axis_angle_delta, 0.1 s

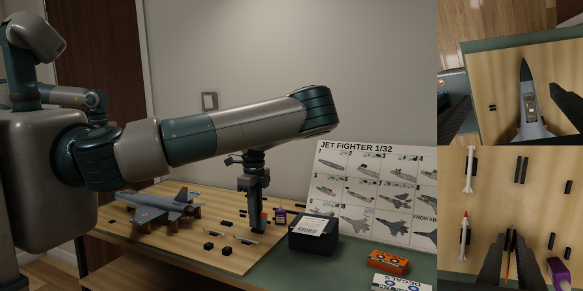R 557 -296 844, 0 0 -100, 100 0 0, 19. L 454 299 991, 0 1 -100, 100 0 0, 128. Base. Camera -350 -816 1315, 80 57 -20, 57 -82 -6

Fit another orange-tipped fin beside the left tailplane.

right position: 0.0 0.0 0.0; gripper: 1.5
left position: 0.0 0.0 0.0; rotation: -0.83 0.48 0.28 0.1
base: 0.0 0.0 0.0
